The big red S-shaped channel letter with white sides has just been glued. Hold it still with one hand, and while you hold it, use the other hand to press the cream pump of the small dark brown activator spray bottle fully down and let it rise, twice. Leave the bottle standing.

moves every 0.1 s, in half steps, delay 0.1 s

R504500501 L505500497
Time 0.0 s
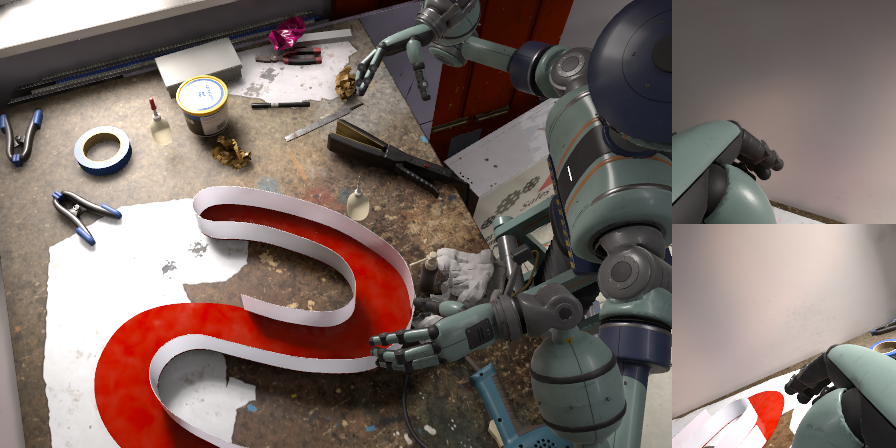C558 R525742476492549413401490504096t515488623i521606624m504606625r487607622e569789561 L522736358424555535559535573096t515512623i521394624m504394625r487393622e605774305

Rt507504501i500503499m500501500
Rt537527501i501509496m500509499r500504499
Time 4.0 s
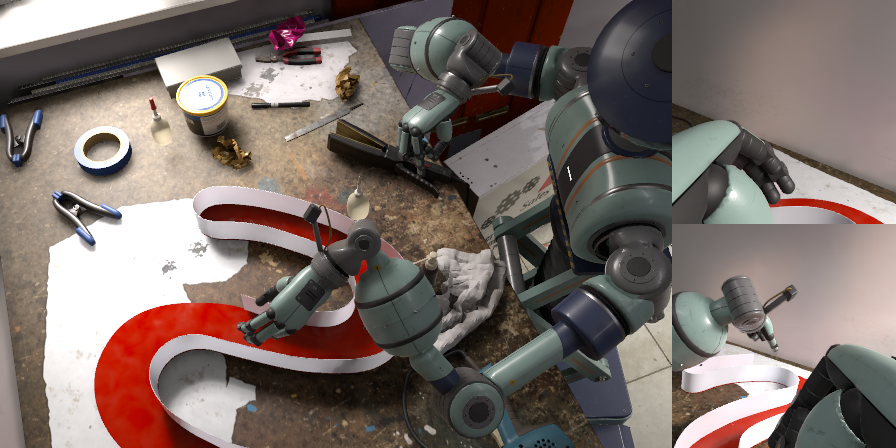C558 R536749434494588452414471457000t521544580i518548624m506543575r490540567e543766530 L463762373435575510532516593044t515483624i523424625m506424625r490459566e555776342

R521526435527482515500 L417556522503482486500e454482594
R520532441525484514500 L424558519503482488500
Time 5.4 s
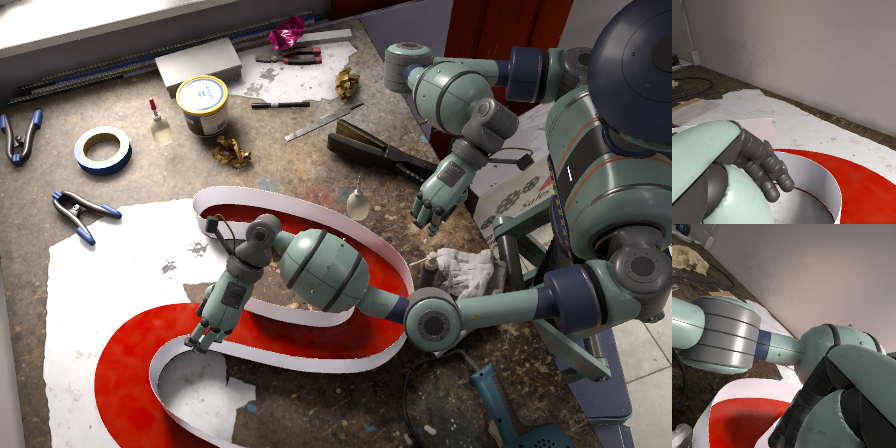C558 R541766416483597483433476430000t521544580i518548625m506543575r490540567e538759510 L437789380448585498511508599046t515484624i523422625m507422625r490459566e542771376

hold
R506496499 L509496498
R507496497
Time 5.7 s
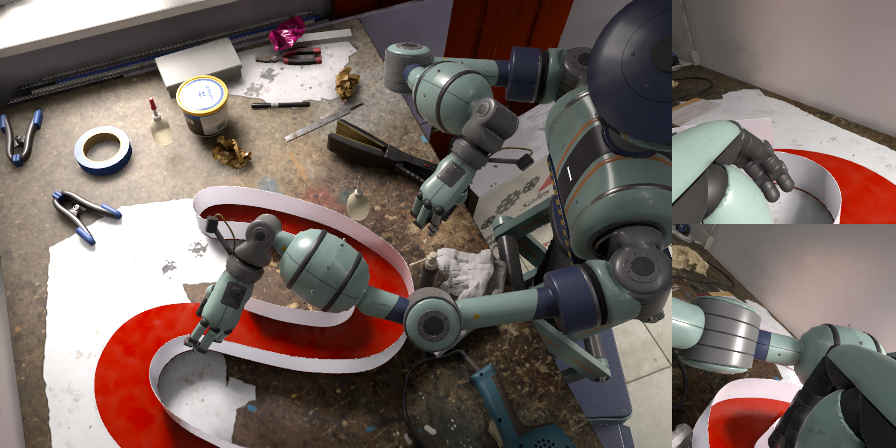C558 R541766416483597483433476430000t521544580i518548625m506543575r490540567e538759510 L437789380448585498511508599046t515484624i523422625m507422625r490459566e542771376

L508496500
R504498499 L508498500
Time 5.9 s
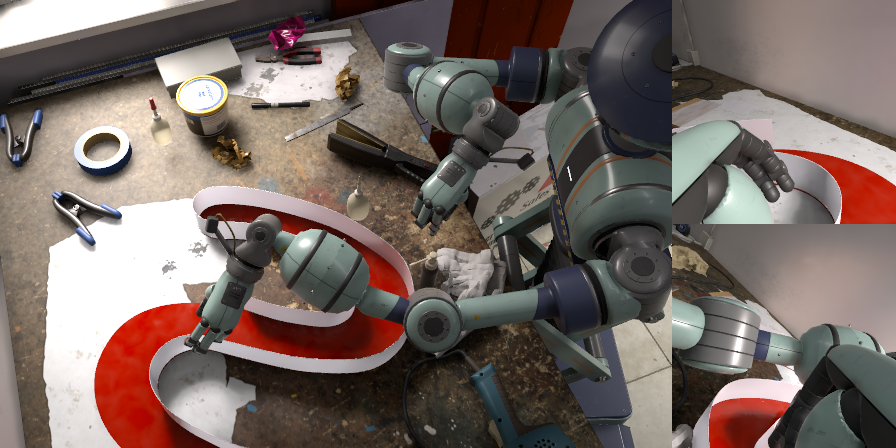C558 R541766416483597483432476430000t521544580i518548625m506543575r490540567e538759509 L437789380448585498511508599046t515484624i523422625m507422625r490459566e542771376

hold
hold
R506500499 L508504500t500496500i500503500m500503500
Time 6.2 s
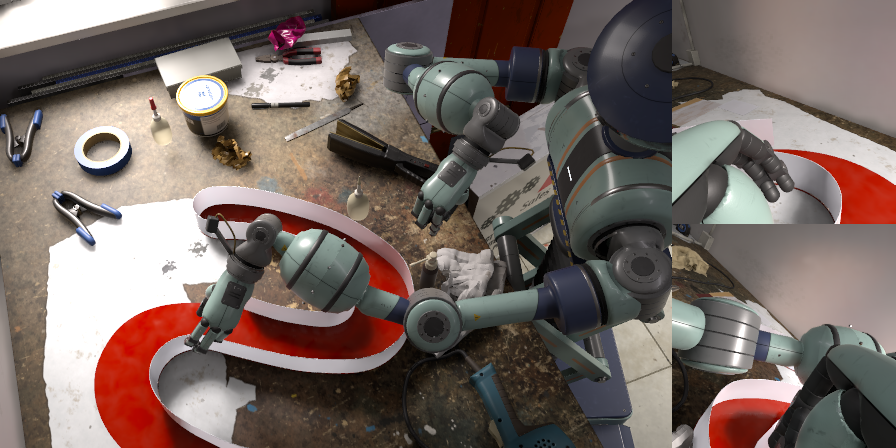C558 R542766416483597483432476430000t521544580i518548625m506543575r490540567e538759509 L437789380448585498511508599046t515484624i523422625m507422625r490459566e542771376

R506502499 L506512499t500495500i500504500m500504500
R508506500e502504519 L506524501t500495500i500504500m500504500
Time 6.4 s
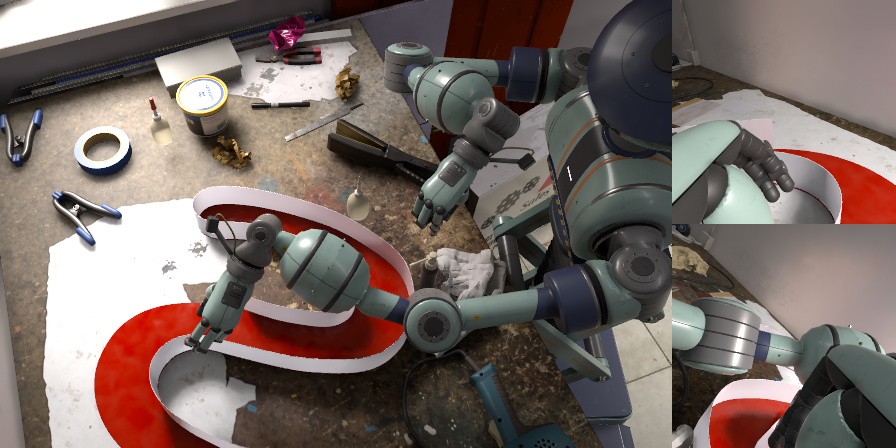C558 R542766416483597483432476430000t521544580i518548625m506543575r490540567e538759509 L437789380448585498511508599045t515483624i523423625m506423625r490459566e542771376

R508512500e501500523 L506534501t500496500i500504500m500504500
R511514498e501504521 L506538501t500496500i500504500m500504500
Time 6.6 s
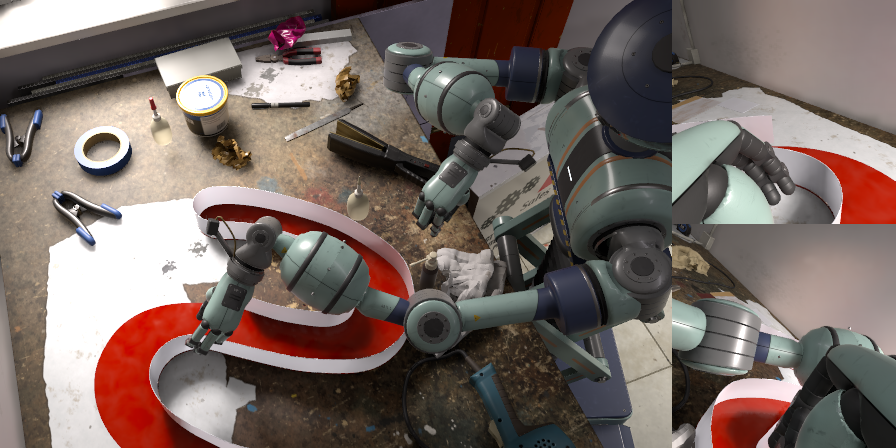C558 R542767416483597483433476430000t521544580i518548625m506543575r490540567e538758510 L437792380448585498511508599039t515480624i523426625m506426625r490459566e542773376

R513520499 L508538500500498500500i500504500m500504500
R511520498 L508534500t500496500i500504500m500504500
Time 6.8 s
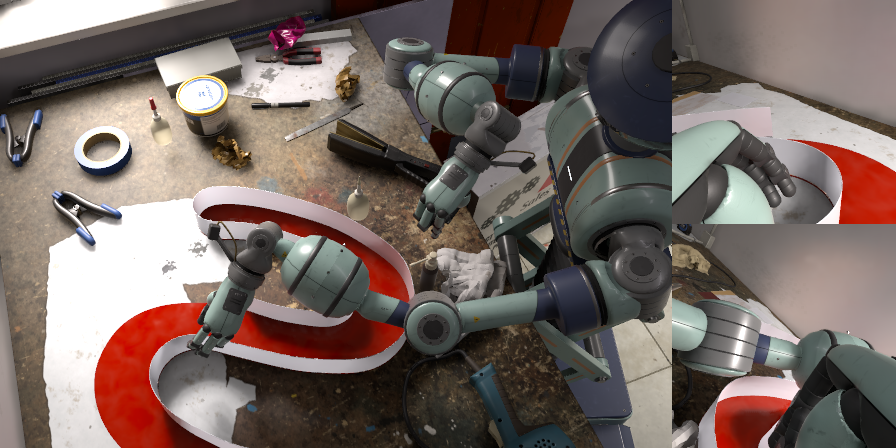C558 R543769416483597483433476430000t521544580i518548625m506543575r490540567e538757511 L437796380448585498511508599034t515478624i523428625m506428625r490459566e542775376

R511520498 L506526499t500496500i500504500m500504500
R511520498 L508518500t500496500i500504500m500504500
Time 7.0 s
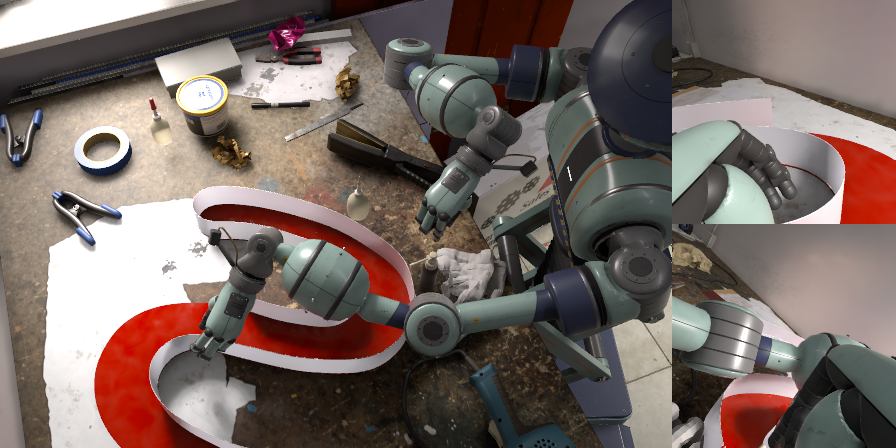C558 R544771416483597483432476430000t521544580i518548625m506543575r490540567e538758511 L437800380448586498510508599030t515476624i523431625m506431625r490459566e543777376

R508520500 L508512500t500496500i500504500m500504500
R506518499 L508508500t499496500i500504500m500504500
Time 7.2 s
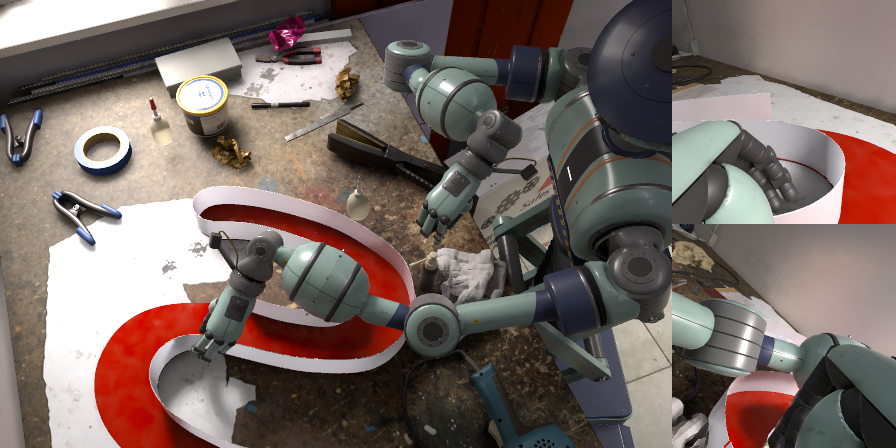C558 R544774416483597483432476430000t521544580i518548625m506543575r490540567e538759511 L437802380448585498510509599025t516473624i523433625m506433625r490459566e543778376

R504516499 Lt499496500i500504500m500504500
R502512499 Lt500496500i500504500m500504500
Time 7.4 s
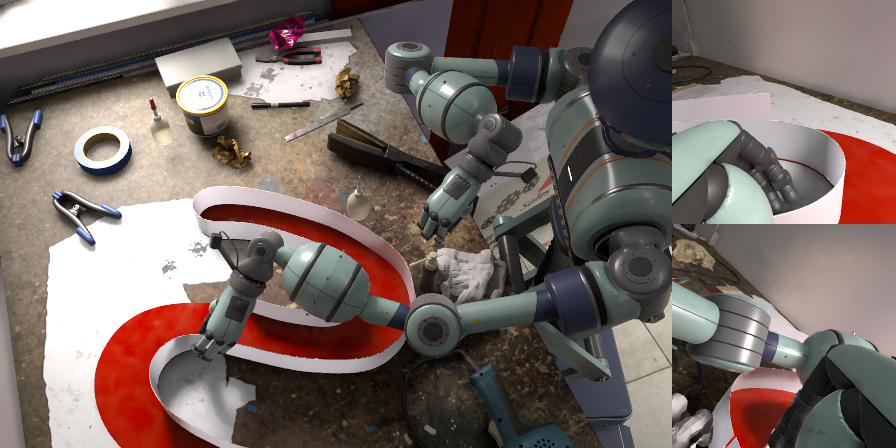C558 R545776416483597483433476430000t521544580i518548625m506543575r490540567e538761511 L437802380448585498510509599020t515471624i523436625m506436625r490459565e543778377

R502510499 Lt500496500i500504500m500504500
R502506499 Lt500496500i500504500m500504500
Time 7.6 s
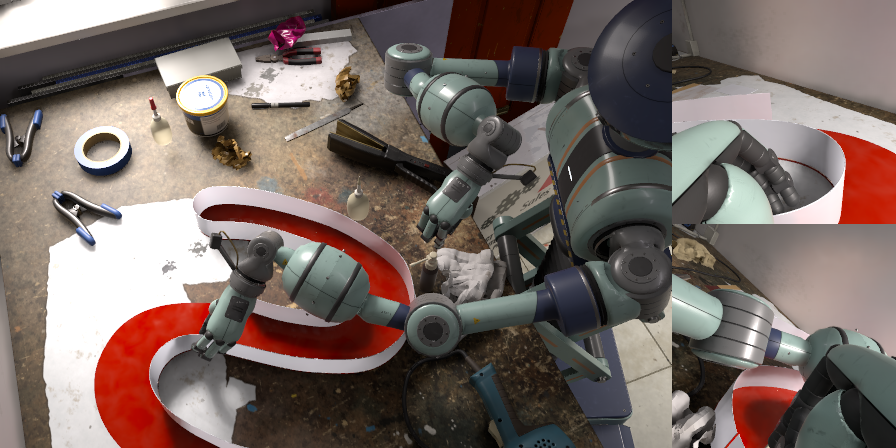C558 R545777416483597483432476430000t521544580i518548625m506543575r490540567e538762512 L437802380448586498510509599015t515468624i523438625m506438625r490459565e543778377

R502504499 Lt500496500i500504500m500504500
Lt500496500i500504500m500504500
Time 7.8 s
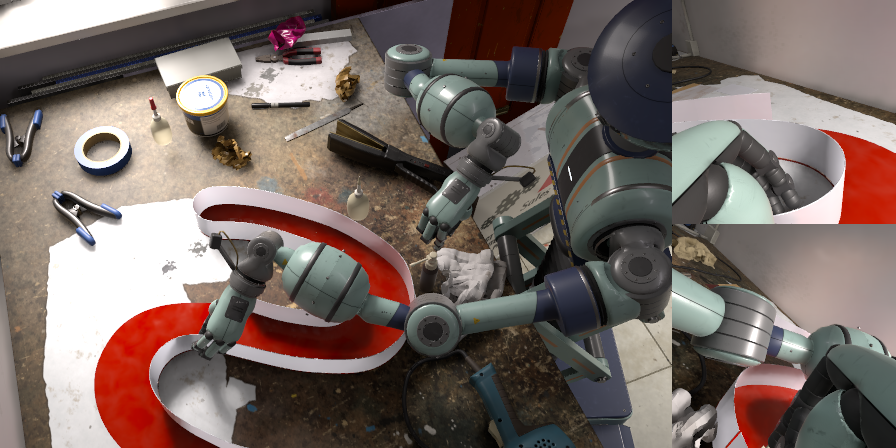C558 R545778416483597483432476430000t521544580i518548625m506543575r490540567e538762512 L437803380448586498510509599010t515466624i523441625m506441625r490459565e543778377

Li500504500m500505500
Lt500501500i500505500m500505500
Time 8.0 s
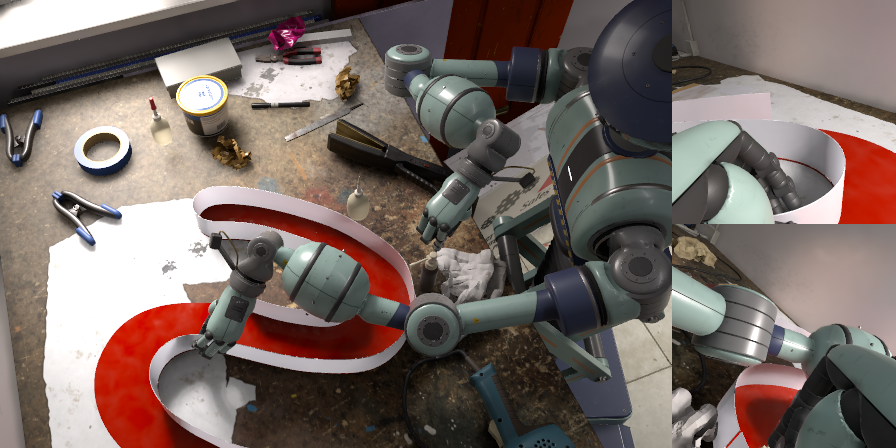C558 R545779416483597483432476430000t521544580i518548625m506543575r490540567e538763512 L437802380448586498510509599006t515465625i523443625m506443625r490459565e543778377

Li500505500m500505500
Lt500497499i500500499m500500499
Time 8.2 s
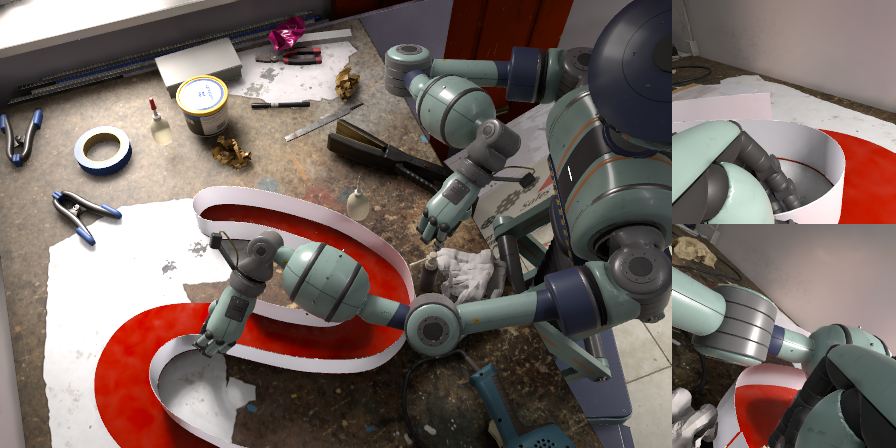C558 R545779416483597483432476430000t521544580i518548625m506543575r490540567e538763512 L437802380448586498510509599003t515464625i524446625m506447625r490459566e543778377

Lt501491498i499501499m500501499r500500499
Lt501487496i499503498m499503498r500500497
